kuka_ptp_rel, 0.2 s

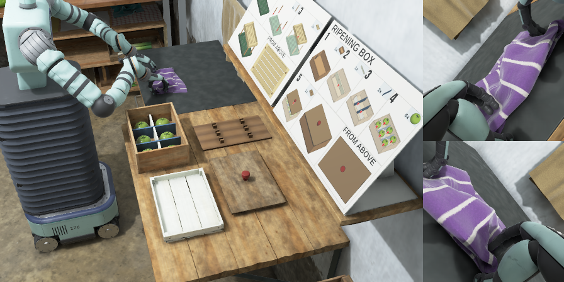R joints 42 35 -51 105 39 -83 79, 506 -89 15, 10 1 -100, 97 20 10, 38, tips 12 15 104, 18 66 105, 3 66 105. L joints 45 38 -59 110 39 -89 94, 481 81 14, 9 -2 -100, -99 14 -10, 40, tips 13 -14 104, 17 -66 105, 4 -66 106. Torso joints 250. Base. Camera 244 -1848 1149, 22 75 -63, 96 -28 0

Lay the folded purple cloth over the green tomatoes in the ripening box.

R: GRIP(41.0)
R: SET_thumb({thumb_x 0.7, thumb_y -1.0, thumb_z -0.3})
L: GRIP(40.5)
